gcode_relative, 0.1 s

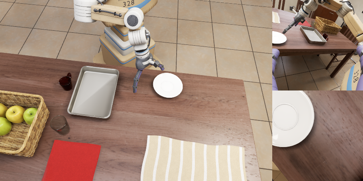R 575 -284 82, 37 4 -93, 10 -99 0, 126, tips 0 -93 133, 0 92 134. L 320 120 279, 21 -97 -12, -87 -24 43, 126, tips 0 75 146, 0 -74 147. Camera 954 -678 875, -40 33 -85, 61 79 2

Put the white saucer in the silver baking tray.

T1 G91 G1 X6.2 Y14.9 Z-1.0 A0.0 B0.6 C0.4 S126.1
T2 G91 G1 X0.3 Y0.3 Z-0.1
